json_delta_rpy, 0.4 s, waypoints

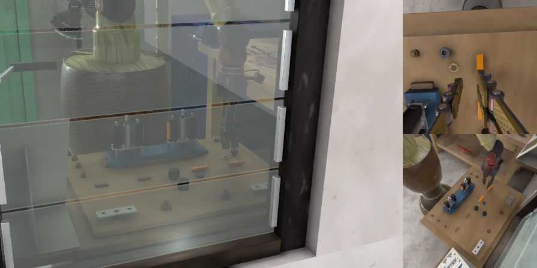R 596 121 90, -2 -1 -100, 100 -7 -2, 24. Base. Camera 1772 -566 596, -83 43 -34, 45 89 2

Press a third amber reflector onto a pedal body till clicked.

{"arm": {"position": {"x": 21.8, "y": 15.4, "z": -23.2}, "rotation": {"roll": 0.4, "pitch": -0.7, "yaw": 0.0}}, "base": {"forward": 0.0, "left": -0.1, "turn_left": 0.0}}
